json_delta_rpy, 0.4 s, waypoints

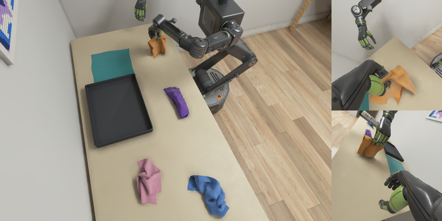R 483 -320 883, 8 17 -98, 49 85 19, 43, tips 15 17 124, 21 76 125, 4 76 125, -12 76 122, -28 78 109. L 458 -30 903, 0 4 -100, -1 100 4, 1, tips 16 -43 122, 21 -59 124, 4 -59 124, -12 -56 122, -28 -57 109. Base. Camera 789 1081 1835, -17 -49 -85, -95 33 0

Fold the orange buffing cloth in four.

{"right": {"position": {"x": -0.5, "y": -7.2, "z": 1.1}, "rotation": {"roll": -0.2, "pitch": 0.1, "yaw": 0.1}, "thumb": {"thumb_x": 0.1, "thumb_y": -0.2, "thumb_z": 0.0}, "index": {"index_x": 0.0, "index_y": 0.6, "index_z": -0.1}, "middle": {"middle_x": 0.0, "middle_y": 0.1, "middle_z": 0.0}, "ring": {"ring_x": 0.0, "ring_y": -0.1, "ring_z": 0.0}, "little": {"little_x": 0.0, "little_y": 0.2, "little_z": 0.0}}, "left": {"position": {"x": -1.5, "y": -16.6, "z": -15.3}, "rotation": {"roll": 0.1, "pitch": 0.1, "yaw": 0.0}, "grip": 0.00, "thumb": {"thumb_x": 1.4, "thumb_y": -11.6, "thumb_z": -4.9}, "index": {"index_x": -0.1, "index_y": 7.8, "index_z": -2.6}, "middle": {"middle_x": 0.2, "middle_y": 3.0, "middle_z": -1.1}, "ring": {"ring_x": 0.2, "ring_y": -0.3, "ring_z": -0.6}, "little": {"little_x": 0.1, "little_y": -1.3, "little_z": 0.0}}, "base": {"forward": 0.0, "left": -0.2, "turn_left": 0.0}}
